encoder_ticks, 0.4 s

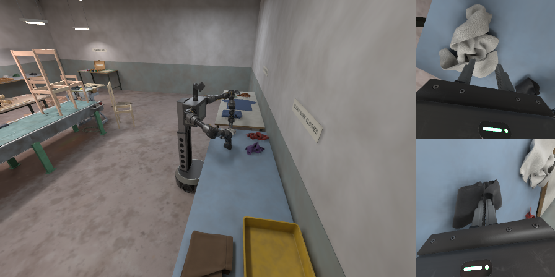R joints 80 32 -106 96 -38 12 -35, 497 -75 53, -10 62 -78, -12 77 63, 4. L joints 105 33 -117 117 -68 3 29, 466 234 140, 1 0 -100, 60 -80 1, 46. Torso joints 752. Base. Camera 811 -1887 1180, -26 82 -50, 95 31 2
2953,2408,838,3137,1621,2187,1645,4,3246,2421,718,3384,1279,2077,2379,46,752,0,0,2048

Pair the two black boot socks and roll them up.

2925,2420,832,3102,1658,2226,1606,2,3247,2422,718,3384,1279,2078,2378,46,752,0,0,2048
